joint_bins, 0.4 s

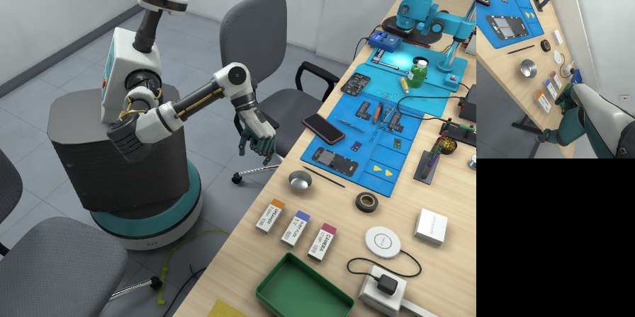R joints 52 112 99 -107 101 -152, 409 -544 151, -33 -31 -89, 76 -65 -5, 37, tips 15 11 124, 15 82 125, 6 43 74, -10 40 66, -21 39 60. Torso joints 41. Camera 215 -1191 911, 15 64 -75, 97 -23 -1

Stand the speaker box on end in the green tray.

62 138 97 111 83 144 97 128 128 128 128 128 128 128 128 128 128 128 128 128 128 128 128
